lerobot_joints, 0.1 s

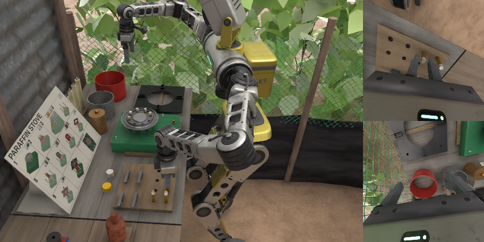R joints 106 70 -97 100 -83 97 -138, 423 -363 236, 0 0 -100, 19 98 0, 110. L joints 98 75 -124 129 -106 68 -124, 307 296 55, 0 0 -100, 1 100 0, 23. Torso joints 396. Base. Camera 363 1114 947, -10 -79 -60, -99 13 0
{"right_j1.pos": 106.4, "right_j2.pos": 69.5, "right_j3.pos": -97.1, "right_j4.pos": 100.5, "right_j5.pos": -82.7, "right_j6.pos": 97.0, "right_j7.pos": -138.0, "right_grip.pos": 100, "left_j1.pos": 97.6, "left_j2.pos": 75.2, "left_j3.pos": -124.0, "left_j4.pos": 129.1, "left_j5.pos": -106.3, "left_j6.pos": 68.4, "left_j7.pos": -123.9, "left_grip.pos": 21, "t1.pos": 396.3, "forward.pos": 0.0, "left.pos": 0.0, "turn_left.pos": 0.0}

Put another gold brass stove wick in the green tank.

{"right_j1.pos": 106.4, "right_j2.pos": 69.5, "right_j3.pos": -97.1, "right_j4.pos": 100.5, "right_j5.pos": -82.7, "right_j6.pos": 97.0, "right_j7.pos": -138.0, "right_grip.pos": 100, "left_j1.pos": 97.6, "left_j2.pos": 75.2, "left_j3.pos": -123.9, "left_j4.pos": 129.0, "left_j5.pos": -106.3, "left_j6.pos": 68.4, "left_j7.pos": -123.9, "left_grip.pos": 7, "t1.pos": 396.3, "forward.pos": 0.0, "left.pos": 0.0, "turn_left.pos": 0.0}
